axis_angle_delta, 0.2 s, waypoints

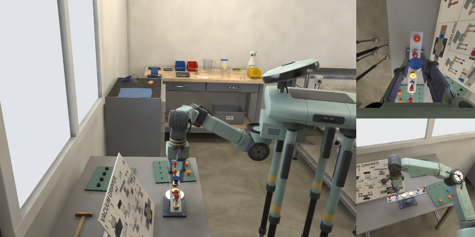R 553 424 211, 0 0 -100, 94 34 0, 29. Base. Camera 345 1441 860, 19 -91 -36, -98 -22 4

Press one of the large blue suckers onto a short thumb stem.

position: -0.1 0.0 -1.5; gripper: 0.1
base: 0.0 0.0 0.0
